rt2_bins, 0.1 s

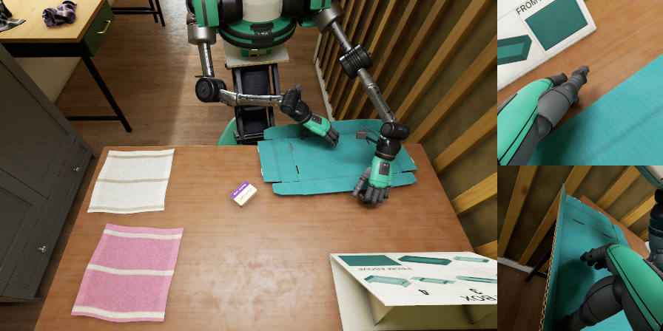R 489 156 21, 4 14 -99, 36 92 15, 96, tips 15 -12 123, 21 106 124, 3 107 125, -13 107 122, -28 104 102. L 718 229 9, -5 -22 -97, -97 24 0, 0, tips 64 -96 80, 23 -81 105, 4 -84 111, -13 -78 106, -32 -69 91. Base. Camera 1051 -212 774, -54 9 -84, 17 99 0

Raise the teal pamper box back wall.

0 128 128 128 128 128 128 0 127 128 128 128 128 128 128 128 128 128 128 128 128 128 128 128 128 128 128 128 128 255 128 128 128 128 128 128 128 128 128 128 128 128 128 128 128 128 128 128
